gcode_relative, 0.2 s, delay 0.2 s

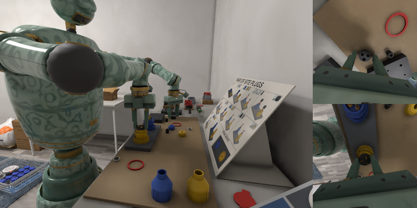R 403 -67 90, 0 0 -100, 100 6 0, 32. L 501 284 30, 1 0 -100, -71 -71 0, 48. Camera 572 -614 303, -19 96 -22, 98 19 -1

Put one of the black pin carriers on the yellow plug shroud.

T1 G91 G1 X0.3 Y0.1 Z-0.3 A0.0 B0.0 C0.0 S47.3
T2 G91 G1 X0.0 Y-0.4 Z0.4 A-0.2 B0.2 C0.0 S13.4
